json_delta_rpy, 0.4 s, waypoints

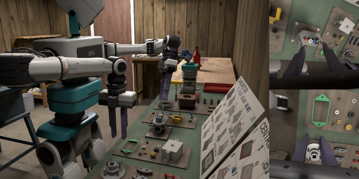R 385 -215 96, -1 0 -100, 100 3 -1, 30. L 480 49 167, -6 -38 -92, 48 -82 30, 49. Base. Camera 732 -864 480, -38 88 -28, 92 39 -3

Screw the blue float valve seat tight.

{"right": {"position": {"x": -0.3, "y": -0.2, "z": -0.6}}, "left": {"position": {"x": -4.5, "y": -17.3, "z": -1.7}, "rotation": {"roll": -6.6, "pitch": 15.8, "yaw": 28.4}, "grip": 0.27}}
